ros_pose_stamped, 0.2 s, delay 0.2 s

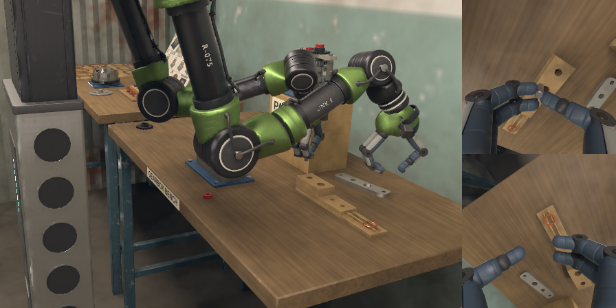R 560 -265 140, 0 0 -100, -92 40 1, 34, tips 0 -26 129, 12 25 130, -12 25 130. L 500 -44 110, -1 -2 -100, 89 46 -2, 1, tips 0 10 129, 12 -10 131, -12 -6 130. Base. Camera -230 -1048 529, 43 84 -32, 90 -44 3
right_pose: {position: {x: 0.5602, y: -0.2648, z: 0.1395}, orientation: {x: 0.547, y: -0.837, z: -0.003, w: 0.001}}
right_gripper: {position: 0.0337}
right_thumb: {thumb_x: 0.0000, thumb_y: -0.0257, thumb_z: 0.1293}
right_index: {index_x: 0.0115, index_y: 0.0251, index_z: 0.1302}
right_middle: {middle_x: -0.0115, middle_y: 0.0251, middle_z: 0.1303}
left_pose: {position: {x: 0.5000, y: -0.0437, z: 0.1095}, orientation: {x: 0.521, y: 0.853, z: -0.011, w: 0.003}}
left_gripper: {position: 0.0012}
left_thumb: {thumb_x: 0.0000, thumb_y: 0.0102, thumb_z: 0.1286}
left_index: {index_x: 0.0115, index_y: -0.0098, index_z: 0.1310}
left_middle: {middle_x: -0.0115, middle_y: -0.0064, middle_z: 0.1298}
base: {forward: 0.0000, left: 0.0000, turn_left: 0.000}

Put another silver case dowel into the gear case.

right_pose: {position: {x: 0.5486, y: -0.2621, z: 0.1021}, orientation: {x: 0.558, y: -0.830, z: -0.001, w: -0.002}}
right_gripper: {position: 0.0339}
right_thumb: {thumb_x: 0.0000, thumb_y: -0.0253, thumb_z: 0.1291}
right_index: {index_x: 0.0115, index_y: 0.0250, index_z: 0.1302}
right_middle: {middle_x: -0.0115, middle_y: 0.0248, middle_z: 0.1304}
left_pose: {position: {x: 0.4554, y: 0.0609, z: 0.1460}, orientation: {x: 0.527, y: 0.850, z: -0.022, w: -0.013}}
left_gripper: {position: 0.0000}
left_thumb: {thumb_x: 0.0000, thumb_y: 0.0081, thumb_z: 0.1275}
left_index: {index_x: 0.0115, index_y: -0.0063, index_z: 0.1298}
left_middle: {middle_x: -0.0115, middle_y: -0.0064, middle_z: 0.1297}
base: {forward: 0.0000, left: -0.0001, turn_left: 0.000}
